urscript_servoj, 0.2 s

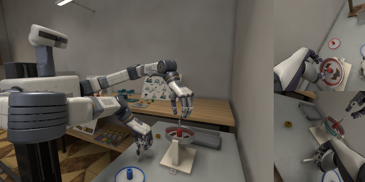R joints 95 13 -102 108 -127 74 -92, 498 74 54, 0 0 -100, 96 26 0, 14, tips 15 31 124, 24 60 126, 5 60 125, -10 43 56, -22 42 51. L joints 109 35 -102 80 106 -56 -1, 652 113 206, 0 0 -100, -71 70 0, 35, tips 14 -22 124, 23 -72 125, 6 -72 125, -10 -40 66, -22 -39 59. Torso joints 567. Base. Camera 685 -458 393, -36 92 -15, 93 35 -4
servoj([1.6537, 0.2264, -1.7726, 1.8835, -2.2103, 1.2984, -1.6006]) # right
rq_move(217) # right
set_thumb([0.015, 0.031, 0.124]) # right
set_index([0.024, 0.060, 0.126]) # right
set_middle([0.005, 0.060, 0.125]) # right
set_ring([-0.010, 0.043, 0.056]) # right
set_little([-0.022, 0.042, 0.051]) # right
servoj([1.9102, 0.6132, -1.7719, 1.3958, 1.8587, -0.9698, -0.0240]) # left
rq_move(163) # left
set_thumb([0.014, -0.022, 0.124]) # left
set_index([0.023, -0.072, 0.125]) # left
set_middle([0.006, -0.072, 0.125]) # left
set_ring([-0.010, -0.040, 0.066]) # left
set_little([-0.022, -0.039, 0.059]) # left
set_torso([0.567])
set_base([0.000, 0.000, 0.0000])

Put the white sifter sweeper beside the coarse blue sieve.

servoj([1.6524, 0.2261, -1.7736, 1.8821, -2.2100, 1.2973, -1.6014]) # right
rq_move(252) # right
set_thumb([0.015, 0.030, 0.124]) # right
set_index([0.024, 0.061, 0.126]) # right
set_middle([0.005, 0.061, 0.125]) # right
set_ring([-0.010, 0.042, 0.056]) # right
set_little([-0.021, 0.041, 0.051]) # right
servoj([1.8653, 0.6227, -1.7834, 1.4178, 1.8225, -0.9237, -0.0137]) # left
set_thumb([0.015, -0.022, 0.124]) # left
set_index([0.024, -0.071, 0.126]) # left
set_little([-0.021, -0.039, 0.059]) # left
set_base([0.000, 0.000, -0.0003])
